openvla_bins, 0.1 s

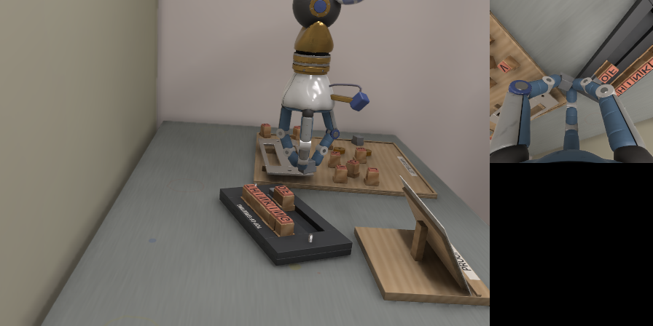R 98 -6 880, -5 95 32, -90 9 -42, 15, tips 0 -27 146, 9 5 147, -8 5 147. Base. Camera 347, 6 -94 -32

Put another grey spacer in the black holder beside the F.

123 133 111 127 132 129 1 128 128 128 128 128 128 128 128 128 128 128 128
